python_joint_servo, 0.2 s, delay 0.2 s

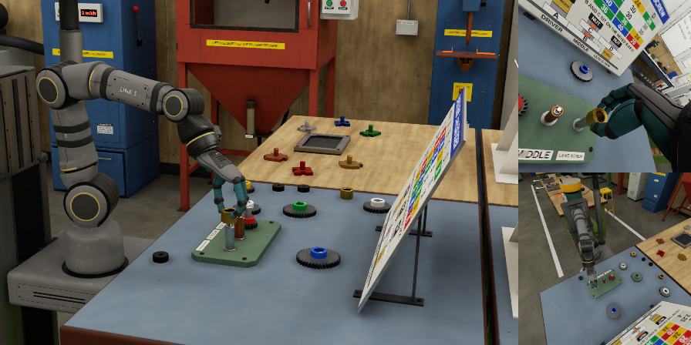R joints -12 -16 -28 112 -17 46 15, 423 -138 92, 0 0 -100, 91 -42 0, 24, tips 13 21 104, 20 58 105, 6 57 105. Torso joints 358. Base. Camera 818 -1370 558, -25 92 -29, 96 27 1
arm.servo_j([-0.210, -0.280, -0.492, 1.957, -0.288, 0.806, 0.262])
arm.gripper.move(0.024)
arm.move_thumb(0.013, 0.021, 0.104)
arm.move_index(0.020, 0.058, 0.105)
arm.move_middle(0.006, 0.057, 0.105)
torso.move(0.358)
base.move(0.000, 0.000, 0.000)

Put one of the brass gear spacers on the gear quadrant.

arm.servo_j([-0.207, -0.272, -0.494, 1.982, -0.289, 0.774, 0.266])
arm.gripper.move(0.009)
arm.move_thumb(0.014, 0.038, 0.100)
arm.move_index(0.018, 0.049, 0.102)
arm.move_middle(0.005, 0.050, 0.103)
